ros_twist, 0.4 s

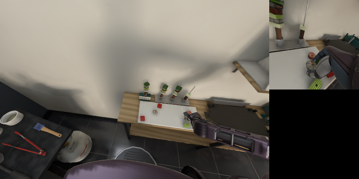R 406 -315 47, 28 20 -94, 64 -77 2, 18, tips 13 17 104, 12 58 106, 6 37 57, -8 33 51, -18 33 46. Base. Head 8 52. Camera 125 7 649, 61 9 -79, 14 -99 0

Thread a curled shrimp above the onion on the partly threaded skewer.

twist: {linear: {x: 0.112, y: -0.026, z: 0.204}, angular: {x: 0.00, y: 0.00, z: 0.00}}
gripper: {position: 0.003}
thumb: {thumb_x: 0.000, thumb_y: 0.000, thumb_z: 0.000}
index: {index_x: 0.001, index_y: -0.003, index_z: -0.001}
middle: {middle_x: 0.000, middle_y: 0.000, middle_z: -0.007}
ring: {ring_x: 0.000, ring_y: 0.000, ring_z: -0.005}
little: {little_x: -0.001, little_y: 0.003, little_z: -0.006}
cmd_vel: {linear: {x: 0.000, y: 0.000}, angular: {z: 0.000}}
head: {pan: 0.00, tilt: 0.00}
